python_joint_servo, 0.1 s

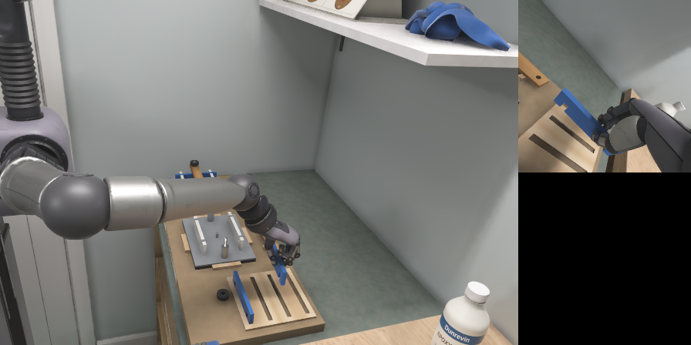R joints 139 64 33 105 78 48 -130, 537 -298 126, -1 0 -100, 99 -14 -1, 4, tips 13 31 104, 20 47 105, 5 48 105, -8 35 47. Torso joints 729. Base. Camera 236 -925 679, 31 84 -45, 95 -31 9
arm.servo_j([2.431, 1.124, 0.577, 1.824, 1.367, 0.840, -2.274])
arm.gripper.move(0.004)
arm.move_thumb(0.013, 0.031, 0.104)
arm.move_index(0.020, 0.047, 0.105)
arm.move_middle(0.005, 0.048, 0.105)
arm.move_ring(-0.008, 0.035, 0.047)
torso.move(0.729)
base.move(0.000, 0.000, 0.000)

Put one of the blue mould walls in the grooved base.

arm.servo_j([2.455, 0.943, 0.603, 2.012, 1.243, 1.149, -1.540])
arm.gripper.move(0.000)
arm.move_thumb(0.014, 0.041, 0.100)
arm.move_index(0.019, 0.040, 0.103)
arm.move_middle(0.005, 0.043, 0.102)
arm.move_ring(-0.008, 0.036, 0.047)
